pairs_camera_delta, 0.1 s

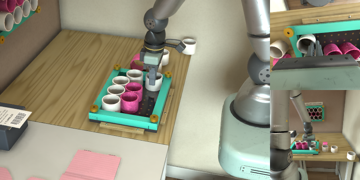R 60 -32 1305, -2 83 55, -23 53 -81, 4. Camera 747, 3 -83 -55

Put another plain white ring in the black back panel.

position x=+0 y=+1 z=+0 rotation rx=+0.0 ry=+0.4 rz=+0.3 grip=+12
